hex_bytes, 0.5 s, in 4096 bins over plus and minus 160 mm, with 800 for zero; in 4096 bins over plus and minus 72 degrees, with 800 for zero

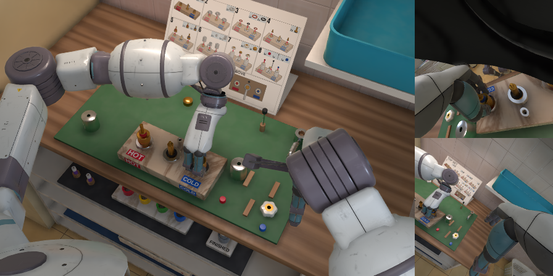R 169 679 404, 0 100 0, 39 0 92, 119, tips 21 -14 152, 30 130 154, 6 130 155. L -31 963 644, 2 100 -1, 27 1 96, 25, tips 22 -35 153, 35 -81 154, 8 -81 154. Base. Camera 1043, -1 80 60, 100 1 0

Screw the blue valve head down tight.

8008008008008008000008008008008008008008008008008057FD80180480695CE8D800800800800800800800800800800800800
